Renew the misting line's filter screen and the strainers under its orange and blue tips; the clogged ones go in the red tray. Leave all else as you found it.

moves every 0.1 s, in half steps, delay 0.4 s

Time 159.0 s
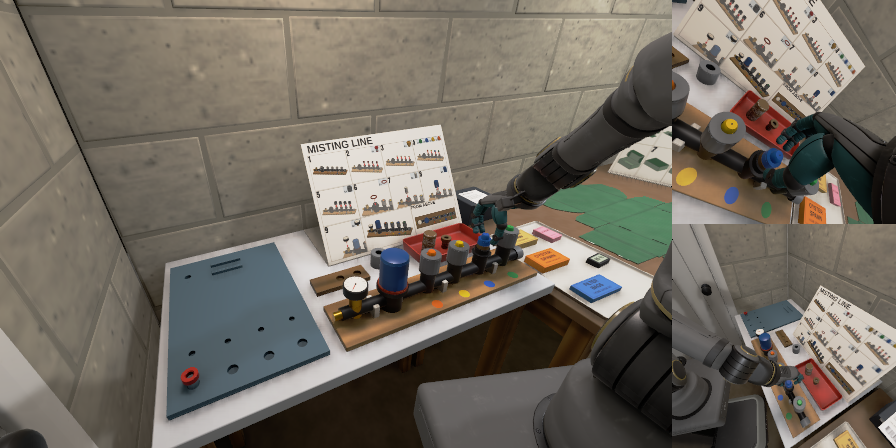C530 R579586385500600500480500598036t513515604i520564605m505563605e569498296

Rt500503500i500495500m500496500
Ri500495500
Rt500504500i500496500m500495500
Rt500502500i500499500m500500499
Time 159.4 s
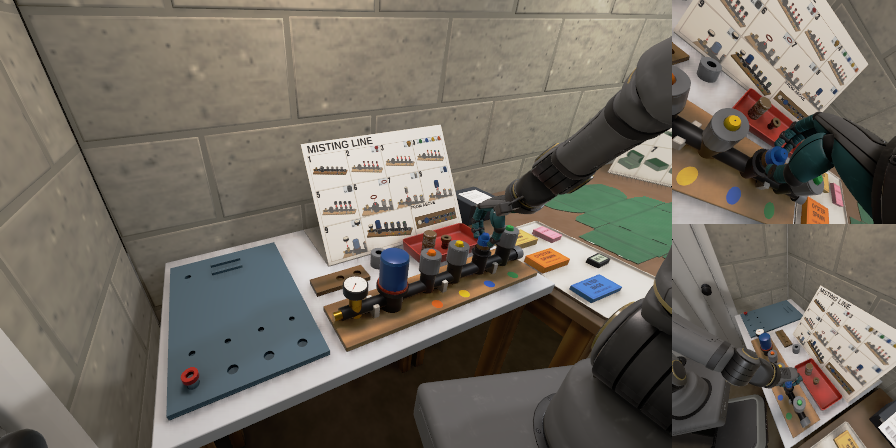C530 R579588386500600500480500598024t513522604i520558605m505558605e571498297

R500494502t501507498i499497499m500498499
R500484500t501512497i499495498m500496498
R500472502i499494498
R502462502t501512497i499493498m500494498
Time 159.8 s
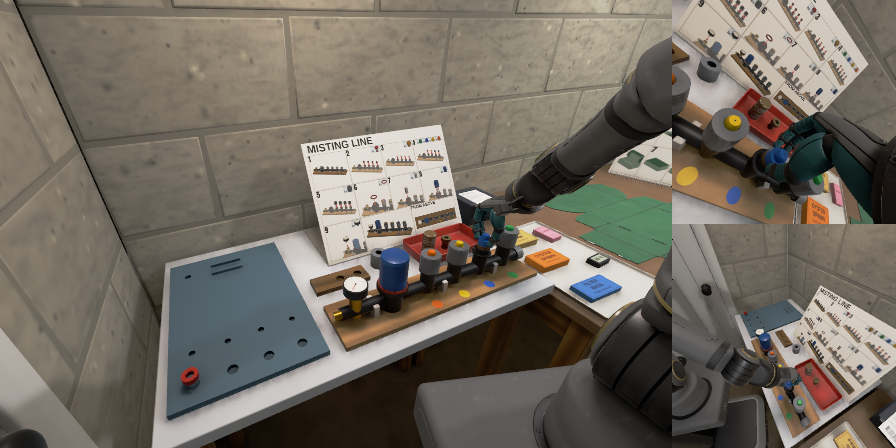C530 R579588386500600500480500598020t513522605i520554606m505555605e571498297

R502466502t501511497
R502476500
R500490500
hold
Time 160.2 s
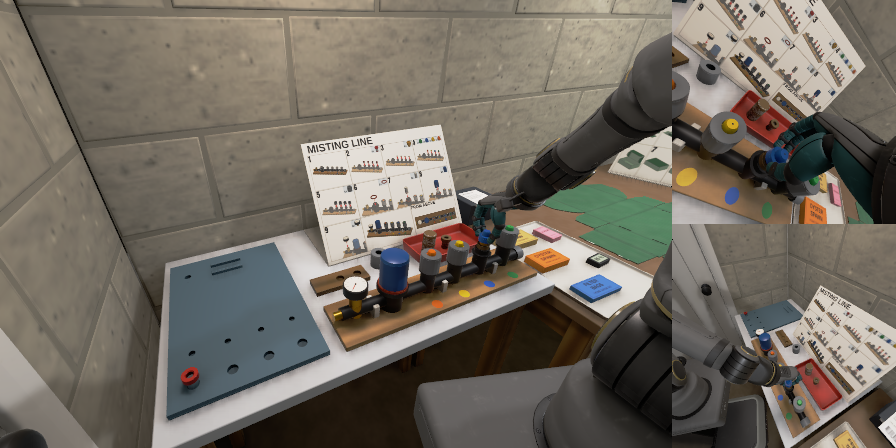C530 R579585386500600500480500598018t513524604i520554605m505555605e569498296

hold
hold
R484500509500498500500e511498504
R463504520500494500500
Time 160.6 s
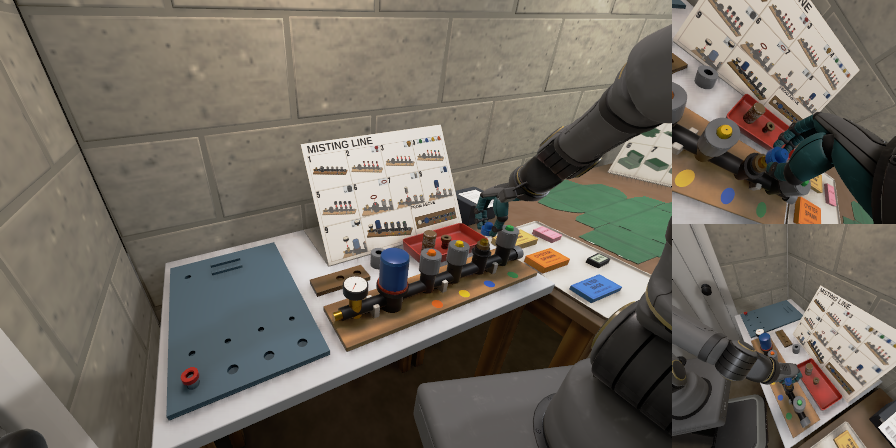C530 R579581385500600500480500598018t513524604i520554605m505554605e565499294

R434520536498490500500
R415534543498486500500
R415536543500486500500
R424526539502486502500
R436520535505488503500
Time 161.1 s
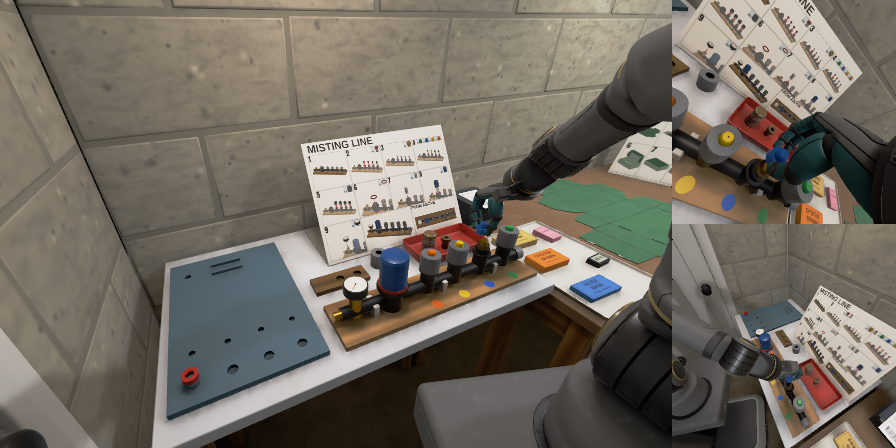C530 R576582387500600500479500598018t513524604i520554605m505554605e566499295

R443524532502490502500
R439536532502490500500
R424550539502488500500e508526584
R409568544500484500500e495536601
